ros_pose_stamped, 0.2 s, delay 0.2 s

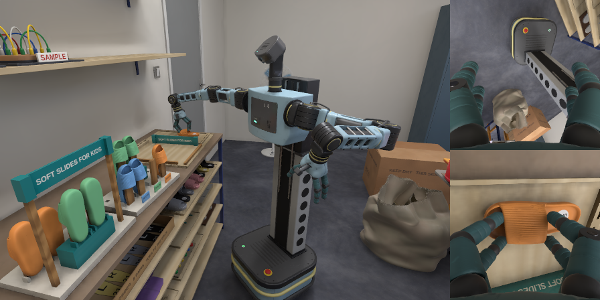R 245 -708 51, -19 17 -97, -72 65 25, 51, tips 18 -33 131, 19 35 131, -19 35 131, -19 -33 131. L 242 412 138, -13 -37 -92, 6 -93 36, 112, tips 19 66 131, 19 -66 131, -19 -66 131, -19 66 131. Base. Camera 895 975 594, -47 -80 -37, -86 51 -2
right_pose: {position: {x: 0.2452, y: -0.7077, z: 0.0514}, orientation: {x: 0.404, y: -0.906, z: -0.116, w: 0.052}}
right_gripper: {position: 0.0514}
right_thumb: {thumb_x: 0.0185, thumb_y: -0.0328, thumb_z: 0.1311}
right_index: {index_x: 0.0186, index_y: 0.0347, index_z: 0.1314}
right_middle: {middle_x: -0.0186, middle_y: 0.0348, middle_z: 0.1312}
right_ring: {ring_x: -0.0186, ring_y: -0.0335, ring_z: 0.1312}
left_pose: {position: {x: 0.2423, y: 0.4123, z: 0.1380}, orientation: {x: 0.980, y: 0.019, z: -0.072, w: 0.185}}
left_gripper: {position: 0.1117}
left_thumb: {thumb_x: 0.0186, thumb_y: 0.0661, thumb_z: 0.1310}
left_index: {index_x: 0.0186, index_y: -0.0661, index_z: 0.1310}
left_middle: {middle_x: -0.0186, middle_y: -0.0661, middle_z: 0.1310}
left_ring: {ring_x: -0.0186, ring_y: 0.0661, ring_z: 0.1310}
base: {forward: 0.0000, left: 0.0000, turn_left: 0.000}

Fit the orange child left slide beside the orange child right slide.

right_pose: {position: {x: 0.2446, y: -0.7078, z: 0.0609}, orientation: {x: 0.404, y: -0.906, z: -0.116, w: 0.053}}
right_gripper: {position: 0.0364}
right_thumb: {thumb_x: 0.0185, thumb_y: -0.0308, thumb_z: 0.1301}
right_index: {index_x: 0.0186, index_y: 0.0298, index_z: 0.1304}
right_middle: {middle_x: -0.0186, middle_y: 0.0308, middle_z: 0.1302}
right_ring: {ring_x: -0.0186, ring_y: -0.0305, ring_z: 0.1302}
left_pose: {position: {x: 0.2423, y: 0.4123, z: 0.1380}, orientation: {x: 0.980, y: 0.019, z: -0.072, w: 0.186}}
base: {forward: 0.0001, left: 0.0001, turn_left: 0.000}
